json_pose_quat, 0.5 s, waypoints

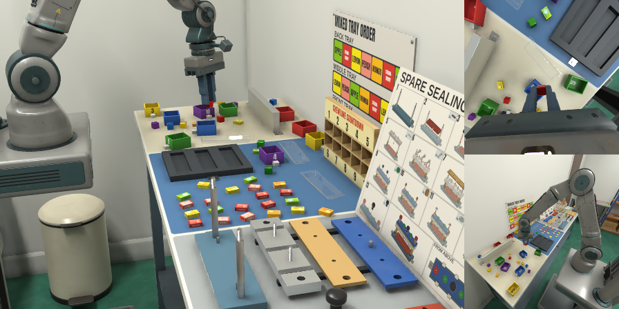R 491 106 109, 6 -8 -99, -77 -64 1, 17. Base. Camera 205 -1472 558, 20 91 -36, 97 -22 -3
{"arm": {"position": [0.491, 0.106, 0.109], "rotation": [0.025, 0.903, -0.426, 0.044], "gripper": 0.017}, "base": [0.000, 0.000, 0.000]}

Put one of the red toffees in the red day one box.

{"arm": {"position": [0.639, 0.074, 0.109], "rotation": [-0.001, 0.992, -0.112, 0.059], "gripper": 0.012}}
